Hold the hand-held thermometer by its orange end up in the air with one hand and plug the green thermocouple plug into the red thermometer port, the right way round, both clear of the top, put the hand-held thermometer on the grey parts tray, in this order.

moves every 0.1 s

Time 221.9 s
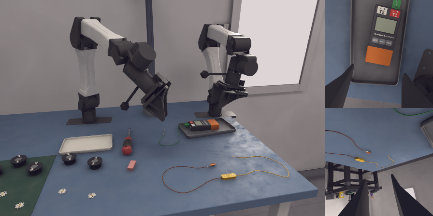C521 R503575419573567484524497597036 L558582466484598491486506599072

done
